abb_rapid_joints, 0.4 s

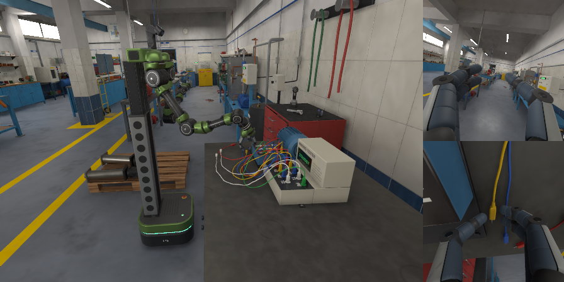R joints 23 27 85 18 -77 165, 639 -407 975, -2 14 -99, -100 7 3, 22, tips 0 -20 145, 12 19 146, -12 19 146. L joints 70 -8 136 -141 18 -134, 205 691 1329, -18 89 42, 98 15 11, 40, tips 0 29 146, 12 -28 147, -12 -28 146. Torso joints 682. Base. Camera 336 -1722 1531, 5 94 -35, 100 -7 -3
T_ROB_R: MoveAbsJ [23.4,26.7,85.3,18.2,-77.2,165.1], vmax, fine, tool0;
T_ROB_R: g_MoveTo 22.4;
T_ROB_R: Set_thumb [0.0,-20.3,145.0];
T_ROB_R: Set_index [11.5,19.0,146.3];
T_ROB_R: Set_middle [-11.5,19.4,146.3];
T_ROB_L: MoveAbsJ [70.2,-8.2,136.2,-140.7,18.4,-134.5], vmax, fine, tool0;
T_ROB_L: g_MoveTo 40.2;
T_ROB_L: Set_thumb [0.0,29.0,145.7];
T_ROB_L: Set_index [11.5,-28.4,146.7];
T_ROB_L: Set_middle [-11.5,-28.1,146.2];
Set_torso [681.8];
Set_base [0.0,0.0,0.0];

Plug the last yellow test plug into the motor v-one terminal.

T_ROB_R: MoveAbsJ [23.3,26.2,84.2,18.3,-75.6,164.6], vmax, fine, tool0;
T_ROB_R: g_MoveTo 0.0;
T_ROB_R: Set_thumb [0.0,-2.3,138.5];
T_ROB_R: Set_index [11.5,4.3,141.9];
T_ROB_R: Set_middle [-11.5,4.7,141.8];
T_ROB_L: g_MoveTo 39.9;
T_ROB_L: Set_thumb [0.0,29.3,145.4];
T_ROB_L: Set_index [11.5,-28.3,146.6];
T_ROB_L: Set_middle [-11.5,-28.6,146.4];
Set_base [0.0,-0.1,0.0];
